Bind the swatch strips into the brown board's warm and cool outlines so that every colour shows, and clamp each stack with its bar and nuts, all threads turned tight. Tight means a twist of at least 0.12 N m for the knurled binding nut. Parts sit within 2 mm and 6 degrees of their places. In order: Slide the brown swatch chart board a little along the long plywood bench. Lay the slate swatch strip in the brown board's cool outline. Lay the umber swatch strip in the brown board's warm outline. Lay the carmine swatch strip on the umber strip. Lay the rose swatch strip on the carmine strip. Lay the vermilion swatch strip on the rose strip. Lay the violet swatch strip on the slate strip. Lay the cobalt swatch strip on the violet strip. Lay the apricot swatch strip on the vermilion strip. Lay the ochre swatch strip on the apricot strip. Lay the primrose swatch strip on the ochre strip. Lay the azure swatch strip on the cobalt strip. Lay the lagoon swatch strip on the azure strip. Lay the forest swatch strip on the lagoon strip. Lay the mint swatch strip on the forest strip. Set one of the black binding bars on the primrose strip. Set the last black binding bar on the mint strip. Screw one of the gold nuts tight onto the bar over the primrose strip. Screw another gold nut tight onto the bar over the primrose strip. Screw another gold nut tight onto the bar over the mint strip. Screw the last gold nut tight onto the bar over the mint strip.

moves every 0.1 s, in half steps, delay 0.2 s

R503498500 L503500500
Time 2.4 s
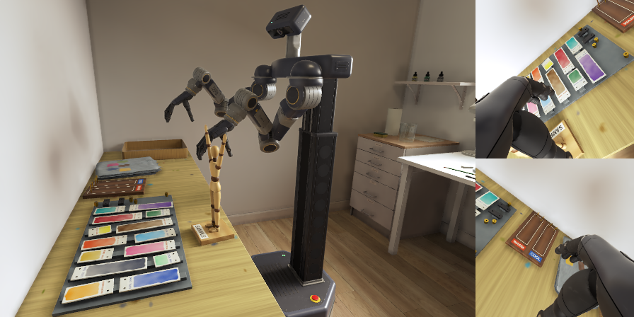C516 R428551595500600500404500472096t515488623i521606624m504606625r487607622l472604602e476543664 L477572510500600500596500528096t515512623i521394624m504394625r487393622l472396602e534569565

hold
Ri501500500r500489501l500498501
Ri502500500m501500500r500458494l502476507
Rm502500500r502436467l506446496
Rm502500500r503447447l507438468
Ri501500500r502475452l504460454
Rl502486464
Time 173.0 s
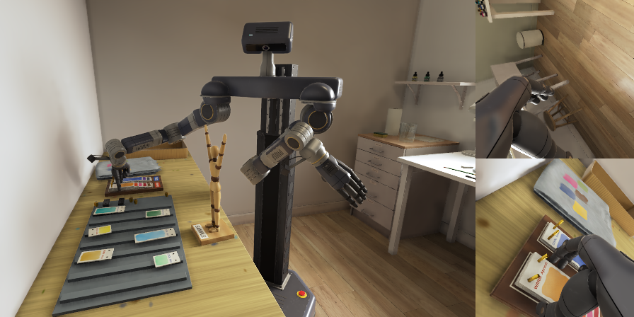C516 R359625565502600506465495594060t515509624i524584626m506584625r490540566l479539560e423571592 L584588463557565549459471586096t515512623i521394624m504394625r487393622l472396602e516588515

Re525552471
Re525550469
Re524548466
Re523544465
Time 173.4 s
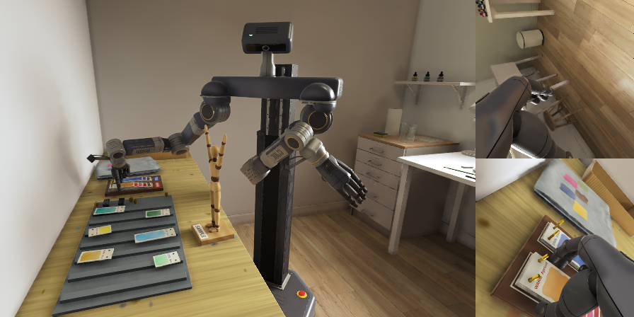C516 R359625565502600506465495594060t515509624i524584626m506584625r490540566l479539560e428583586 L584588463557565549459471586096t515512623i521394624m504394625r487393622l472396602e516588515

Re522540462
Re522536459
Re520532458
Re520530458
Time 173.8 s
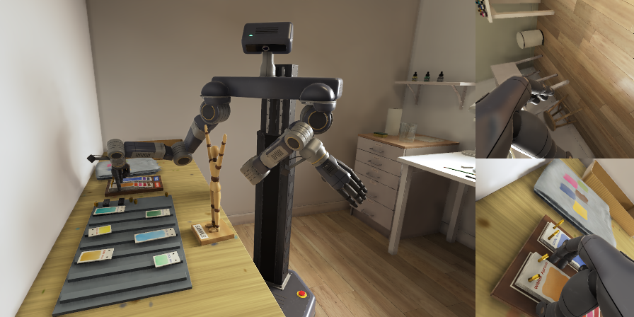C516 R359625565502600506465495594060t515509624i524584626m506584625r490540566l479539560e433592578 L584588463557565549459471586096t515512623i521394624m504394625r487393622l472396602e516588515

Re517526458
R502498501e516522457
Re516520457
Re514518456
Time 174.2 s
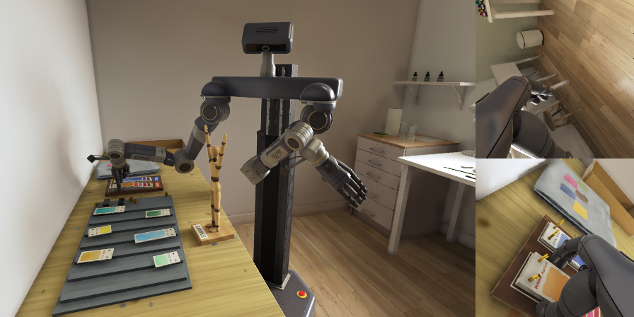C516 R359625565502600506465495594060t515509624i524584626m506584625r490540566l479539560e436597568 L584588463557565549459471586096t515512623i521394624m504394625r487393622l472396602e516588515

Re513514458
Re512512459
Re510510458
R503496500t500502500i500498500m501499500e509508460
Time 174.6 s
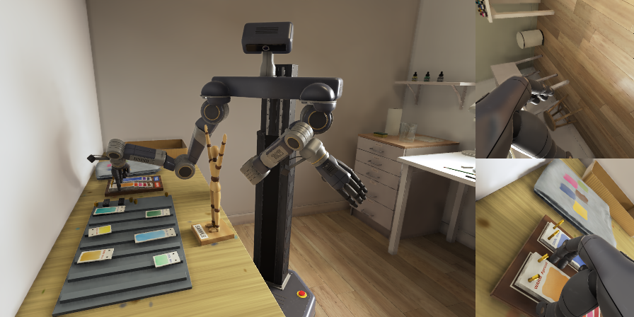C516 R359625565502600506465495594060t515509624i524584626m506584625r490540566l479539560e439601559 L584588463557565549459471586096t515512623i521394624m504394625r487393622l472396602e516588515

R503484500t501504500m500498500r500500499l500500499e501502474
R502468501t500502500m500499500r500500501l500499500
R502454497r500500501
R508450486500496500500t500499500r500500501
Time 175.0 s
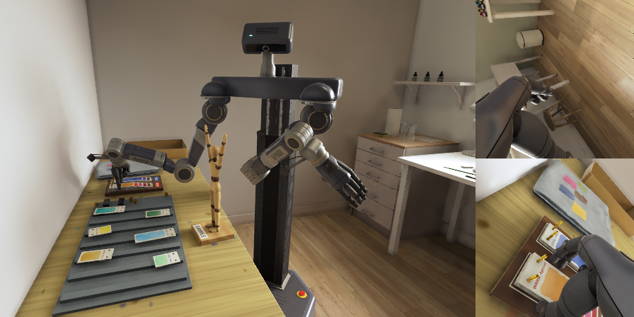C516 R359622565502600506465495594056t515512624i524583626m506582625r490540566l479539559e439601553 L584588463557565549459471586096t515512623i521394624m504394625r487393622l472396602e516588515

R513462460500480500500
R520480433500464500500l500501500
R529492410499446502500
R532496396499428502500
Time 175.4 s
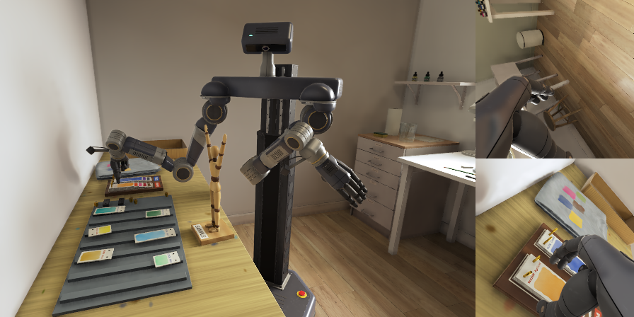C516 R361614556501600506452495588056t515511624i524582626m506583625r490540567l479539560e439602552 L584588463557565549459471586096t515512623i521394624m504394625r487393622l472396602e516588515

R533498391498422499500
R534498389498422499500
R534498389497422500500
R533500391497420500500
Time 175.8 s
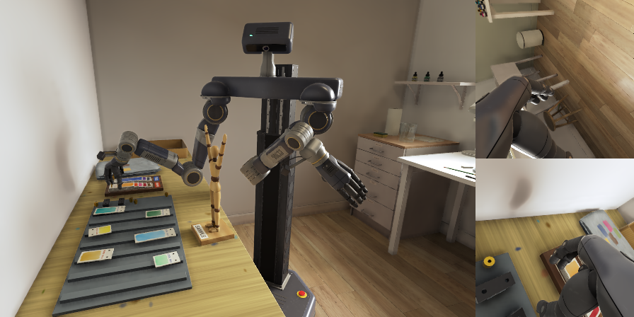C516 R367614532498600505412496548057t515511624i524582626m506583625r490540567l479539560e449606551 L584588463557565549459471586096t515512623i521394624m504394625r487393622l472396602e516588515

R533500391497420500500
R533500388498422499500
R532500390498422499500
R532504390498420499500
